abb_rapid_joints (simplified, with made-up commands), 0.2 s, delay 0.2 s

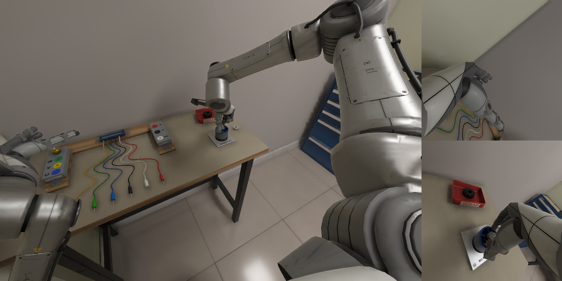R joints 106 67 -117 99 -109 68 -71, 636 -352 63, 0 0 -100, 64 -77 0, 15, tips 16 29 122, 18 73 123, 7 47 74, -11 44 66. L joints 26 22 -26 138 -17 -84 132, 616 171 238, 81 -58 -9, -57 -81 15, 104, tips 9 10 133, 25 -112 135, 7 -113 135, -11 -113 131. Torso joints 623. Base. Head -27 41. Camera 130 -39 510, 67 -34 -66, -45 -89 0
T_ROB_R: MoveAbsJ [105.7,66.6,-117.4,99.1,-109.0,68.3,-70.7], v10, fine, tool0;
T_ROB_R: g_MoveTo 14.9;
T_ROB_R: Set_thumb [16.1,28.7,121.7];
T_ROB_R: Set_index [17.9,72.6,123.3];
T_ROB_R: Set_middle [6.8,46.9,74.3];
T_ROB_R: Set_ring [-10.7,44.1,66.0];
T_ROB_L: MoveAbsJ [25.5,22.1,-25.8,137.6,-17.0,-83.9,132.1], v10, fine, tool0;
T_ROB_L: g_MoveTo 103.7;
T_ROB_L: Set_thumb [8.8,9.9,133.1];
T_ROB_L: Set_index [24.9,-112.5,134.8];
T_ROB_L: Set_middle [6.5,-112.5,135.3];
T_ROB_L: Set_ring [-11.4,-113.2,131.3];
Set_torso [623.2];
Set_base [0.0,0.0,0.0];
Set_head [-27.0,41.2];

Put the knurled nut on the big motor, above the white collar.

T_ROB_R: MoveAbsJ [107.2,68.9,-116.9,97.1,-106.8,69.4,-74.7], v150, fine, tool0;
T_ROB_R: g_MoveTo 21.6;
T_ROB_R: Set_thumb [15.0,24.3,122.3];
T_ROB_R: Set_index [16.9,76.9,123.5];
T_ROB_R: Set_middle [6.8,47.0,79.2];
T_ROB_R: Set_ring [-10.6,43.1,70.5];
Set_base [-0.2,0.0,0.0];
